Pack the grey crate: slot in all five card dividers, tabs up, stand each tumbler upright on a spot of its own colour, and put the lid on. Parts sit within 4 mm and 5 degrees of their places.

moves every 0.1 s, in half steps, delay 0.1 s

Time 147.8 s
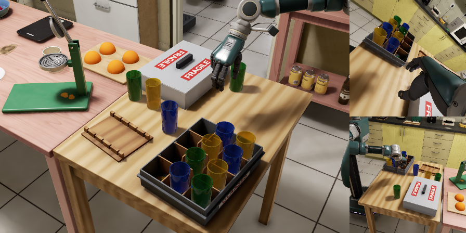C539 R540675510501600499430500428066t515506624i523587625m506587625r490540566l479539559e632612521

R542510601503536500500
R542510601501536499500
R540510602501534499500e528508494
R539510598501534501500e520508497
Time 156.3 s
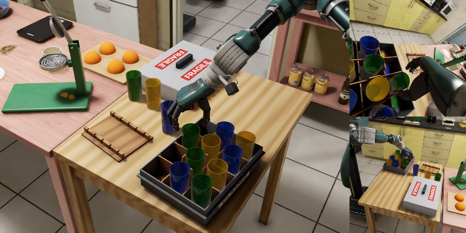C539 R508680464501600498400501490065t515507624i524586625m506586625r490540560l478540554e593602514

R458494581501494501500r500501503l501499502
R452508593501494501500r500500502l500500502
R455512590504494501500l500500502
R463512573504494501500r500500501l500500501
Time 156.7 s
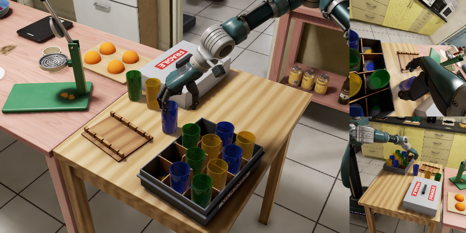C539 R500678480501600499401501487066t515506624i524587625m506587625r491540565l479539558e595602515

R474512553
R486506526501498501500
R496502507
hold
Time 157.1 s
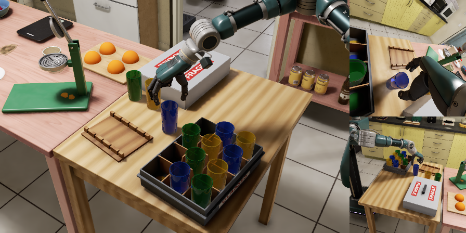C539 R494680492501600500401501484066t515506624i524587625m506587625r491540565l478539559e593607515

hold
R501514496500500500500e496502499
R500530494
R500538494
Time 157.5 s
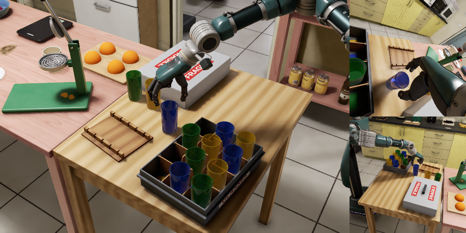C539 R494682492500600501401501484066t515506624i524587625m506587625r491540565l478539559e593607515

R501534496
R501520496
hold
hold
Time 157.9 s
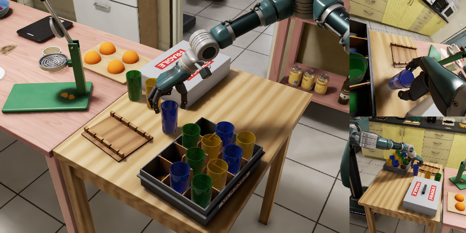C539 R493688492500600500401501484066t515506624i524587625m506587625r491540565l478539559e591610515

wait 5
Rt500506500i500495500m500495500
hold
Ri500495500m500495500
Rt500505500i500495500m500495500
Rt500504500i500495500m500495500
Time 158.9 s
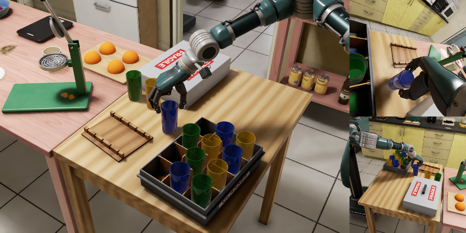C539 R493688492500600501401501484056t515511624i524582625m506583625r491540565l478539559e591610515

Rt500504500i500495500m500495500
Rt500504500i500495500m500495500
Rt500499500i500499500m500495500
Rt500503500i500499500m500499500
Rt500508499i499497499m500498499r500500499l501500499
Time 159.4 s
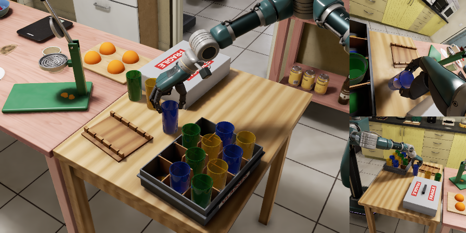C539 R493688492500600501401501484049t515513624i524577626m506576625r491540565l478539559e591610515

Rt501515498i499494499m500497499r500500497l501500497
Rm500495498
R501486496t501514498i500492499m500493498r500500497
R501462496r500500497l501500497
R501434493e510472498
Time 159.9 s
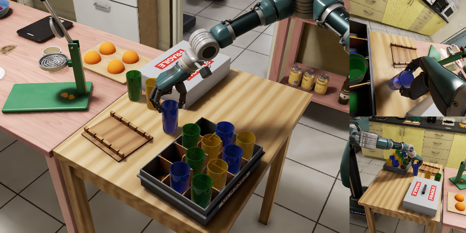C539 R494686492501600501401501484046t515515624i524577625m506576625r491540562l479539557e592609515

R504412484m500494499r499500497e514462497
R505404472r499500497l500500498e510456493
R506408453500502500500e507454490
R506422433500504500500e498454484
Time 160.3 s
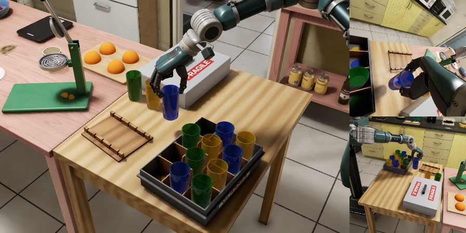C539 R494669488500600501401500484046t515515624i524576625m506576625r490540559l479539554e594602514

R508440416500504500500r500501499l500501499e490454479
R512460404499504499500
R512476398499504499500
R512488395500504500500r500501499l500501499
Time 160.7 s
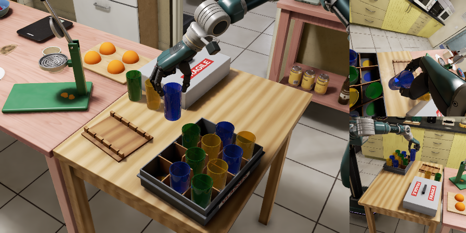C539 R496657470500600500401500487046t515515624i524576625m506576625r490540558l479540552e593592510

R512496398500504500500e463466464
R510504412500504500500
R507514435r500502499l500501499
R505514463
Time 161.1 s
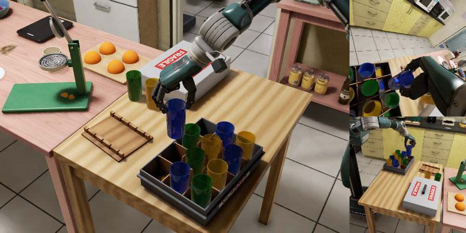C539 R498657451500600500401500490046t515515624i524576625m506576625r490541557l478541552e585585503

R504508484
R501500496
hold
R500498497500502500500
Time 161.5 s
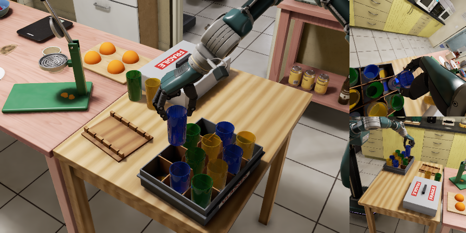C539 R498659448500600500400500490046t515515624i524576625m506576625r490543556l478542551e583585501

hold
R500498497500500500500
R500514497
R497542497501502499500
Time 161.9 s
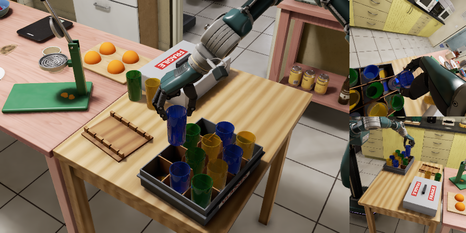C539 R498659448500600500400500491046t515515624i524576625m506576625r490543556l478542551e583585501

R497570497e473530499
R497586497t502513498i498492499e470542502
R500588500e473548505
R501578499e476548505
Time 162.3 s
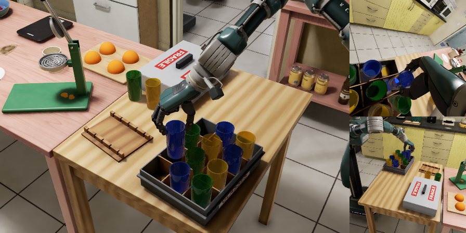C539 R497674448501600500400501491046t515515624i524576625m506576625r490543556l478542551e578590501

R503560497e482538502
R501542496
R501524496
hold
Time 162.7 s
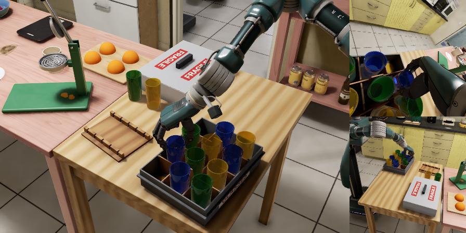C539 R497686448501600501400501492046t516515624i523576625m506576625r490543556l478542551e574599502

R501500499
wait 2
Rt500507500i500496500m500497500
R500500497500502500500t499500500i500500501m500499500
Rt500499500i500501500m500501500
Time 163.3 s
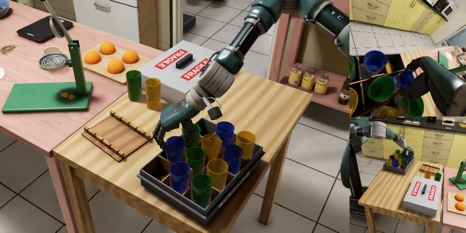C539 R497686449501600500400501492047t516514624i524576625m506576625r490543556l478542551e574599502

Rt500499500i500502500m500502500
Rt500499500i500503499m500503500
R501496499t500498500i500503500m500503500
R501478499t500492500i500509500m500509500r500500503l500499503
R501456499t500493500r500499504
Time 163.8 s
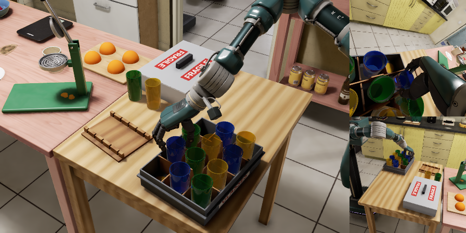C539 R497686449501600500400501492053t515512624i524580625m506580625r490543556l478542551e574600502

R499454507500504500500t500496500r500498507l501498506
R495462520500510500500l500499503
R489476540500520500500r499500504l500500503
R486484558500530500500r500500502l500500502e514490505
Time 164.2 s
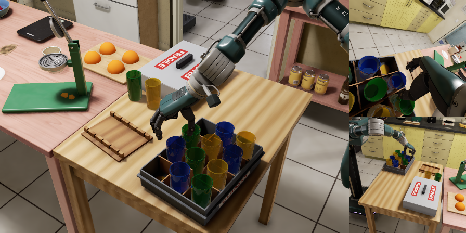C539 R496678452501600500400501497066t515506624i524587626m506587625r490541563l478540556e577595503

R484492568500536500500r500500502
R483496570500536500500
R483500570503536500500r500500502l501500501
R483502572503538500500
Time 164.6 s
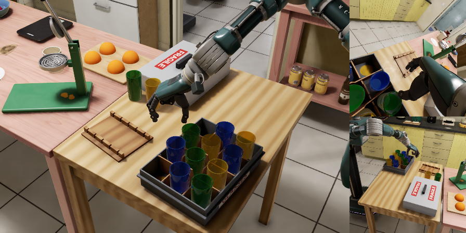C539 R493676466501600499402501522066t515506624i524587626m506587625r490541565l478540558e580594504

R483502570501538501500e499504501
R483504570500536500500l500499501e497504500
R483502570500536500500e493506499
R484504571500538500500
